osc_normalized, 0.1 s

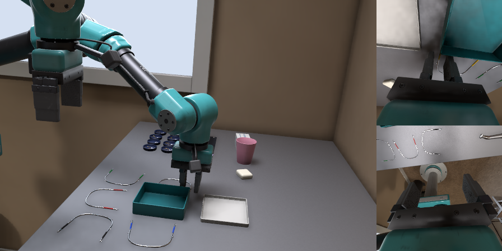R 546 -217 260, 0 0 -100, 0 -100 0, 94. L 780 -4 24, -1 0 -100, -100 7 1, 24. Camera 815 -846 443, -6 95 -30, 99 8 6

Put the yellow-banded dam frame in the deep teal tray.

[0.000, 0.000, 0.000, 0.000, 0.000, 0.000, -1.00, 0.001, 0.001, -0.025, 0.000, 0.000, 0.000, 0.49]
